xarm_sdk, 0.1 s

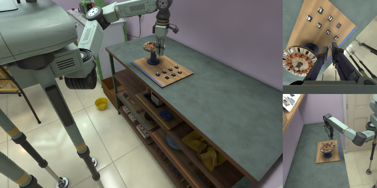R 674 -25 154, 0 0 -100, -85 -53 0, 12. Base. Camera 103 -601 545, 45 59 -67, 80 -60 0
arm.set_servo_cartesian([674.3, -24.8, 153.6, -180.0, -0.1, -58.0])
arm.set_gripper_position(84)
base.move(0.0, 0.0, 0.0)

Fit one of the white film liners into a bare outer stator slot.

arm.set_servo_cartesian([674.7, 11.7, 172.5, -180.0, -0.1, -44.3])
arm.set_gripper_position(68)
base.move(-0.1, 0.0, 0.0)
